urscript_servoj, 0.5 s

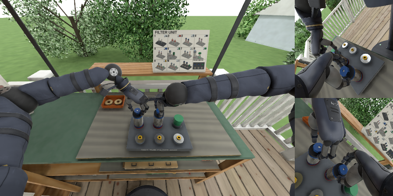R joints 111 30 -108 123 63 -70 89, 474 -38 1017, 0 0 -100, 98 20 0, 45, tips 16 16 124, 23 76 125, 5 76 125, -10 40 59, -22 41 54. L joints 91 41 -88 100 119 -68 -51, 467 75 1016, 0 1 -100, 27 96 1, 44, tips 14 -16 124, 24 -76 125, 5 -75 125, -10 -42 58, -22 -40 54. Torso joints 691. Base. Head 3 42. Camera 133 5 1410, 74 4 -67, 5 -100 0
servoj([1.9348, 0.5265, -1.8835, 2.1450, 1.1050, -1.2155, 1.5490]) # right
rq_move(137) # right
set_thumb([0.016, 0.016, 0.124]) # right
set_index([0.023, 0.076, 0.125]) # right
set_middle([0.005, 0.076, 0.125]) # right
set_ring([-0.010, 0.040, 0.059]) # right
set_little([-0.022, 0.041, 0.054]) # right
servoj([1.5864, 0.7105, -1.5305, 1.7430, 2.0697, -1.1901, -0.8905]) # left
rq_move(139) # left
set_thumb([0.014, -0.016, 0.124]) # left
set_index([0.024, -0.076, 0.125]) # left
set_middle([0.005, -0.075, 0.125]) # left
set_ring([-0.010, -0.042, 0.058]) # left
set_little([-0.022, -0.040, 0.054]) # left
set_torso([0.691])
set_base([0.000, 0.000, 0.0000])
set_head([0.0510, 0.7321])

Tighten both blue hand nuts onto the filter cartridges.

servoj([1.9158, 0.6971, -1.9194, 2.0223, 1.5573, -0.7182, 0.3279]) # right
rq_move(142) # right
set_thumb([0.015, 0.018, 0.124]) # right
set_index([0.024, 0.075, 0.125]) # right
set_middle([0.006, 0.076, 0.125]) # right
set_ring([-0.010, 0.041, 0.065]) # right
set_little([-0.022, 0.039, 0.060]) # right
servoj([1.9218, 0.8051, -1.9247, 2.0774, 1.5661, -0.7412, 0.2877]) # left
rq_move(142) # left
set_thumb([0.015, -0.018, 0.124]) # left
set_index([0.023, -0.075, 0.125]) # left
set_middle([0.006, -0.075, 0.125]) # left
set_ring([-0.010, -0.040, 0.065]) # left
set_little([-0.021, -0.040, 0.059]) # left
set_torso([0.692])
set_base([0.000, 0.000, -0.0006])
